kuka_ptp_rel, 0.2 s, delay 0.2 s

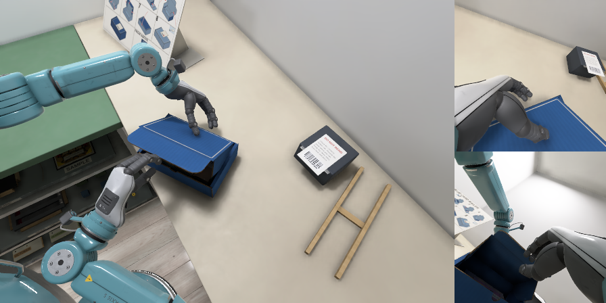R joints 47 8 -94 111 -60 -95 81, 440 57 156, 86 7 -50, 50 4 87, 17, tips 15 31 124, 21 63 126, 4 63 125. L joints 72 20 -59 53 83 -64 52, 628 70 91, -34 -74 -59, -83 -7 56, 74, tips 15 -2 124, 21 -90 126, 4 -91 125. Torso joints 286. Base. Camera 342 -219 644, 41 30 -86, 62 -78 2

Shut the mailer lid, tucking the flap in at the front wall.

R: PTP_REL {A1 0.03, A2 0.10, A3 0.08, A4 -0.05, A5 0.12, A6 0.12, A7 0.14}
R: SET_index({index_x -0.1, index_y -0.1, index_z -1.2})
L: PTP_REL {A1 1.33, A2 -2.34, A3 0.60, A4 -5.65, A5 0.65, A6 -0.34, A7 -3.33}
L: GRIP(71.4)
SET_base({forward -8.8, left -1.8, turn_left 0.00})
